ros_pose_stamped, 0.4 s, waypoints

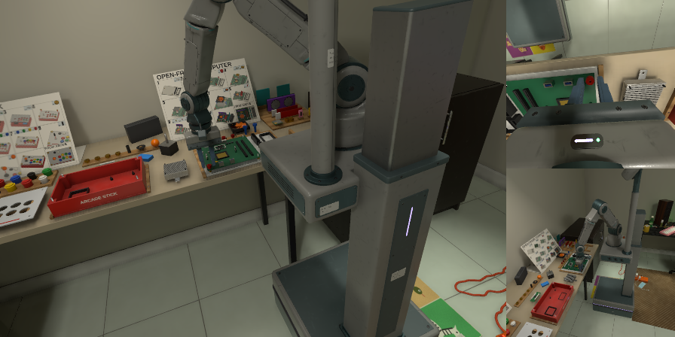R 309 378 46, 1 1 -100, 4 100 1, 25. Base. Camera -582 492 544, 81 -25 -52, -35 -93 -11
pose: {position: {x: 0.3086, y: 0.3782, z: 0.0456}, orientation: {x: 0.021, y: 1.000, z: 0.003, w: 0.002}}
gripper: {position: 0.0246}
base: {forward: 0.0000, left: 0.0000, turn_left: 0.000}

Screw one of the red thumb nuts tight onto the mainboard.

pose: {position: {x: 0.3077, y: 0.3790, z: 0.0455}, orientation: {x: -0.409, y: 0.912, z: 0.002, w: -0.001}}
